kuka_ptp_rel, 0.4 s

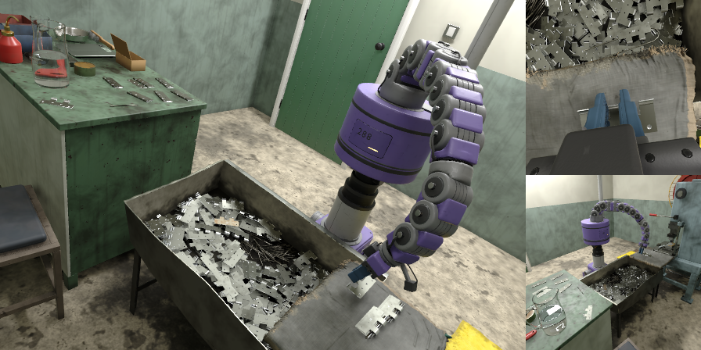R joints -37 32 0 11 -22 19 140, 521 258 676, 0 -38 -92, -100 -2 1, 18. Torso joints 137. Base. Camera 1336 423 1344, -71 -49 -50, -66 71 24

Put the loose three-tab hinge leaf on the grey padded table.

PTP_REL {A1 -0.01, A2 0.91, A3 0.09, A4 -0.69, A5 -0.03, A6 0.00, A7 -0.15}
GRIP(0.0)
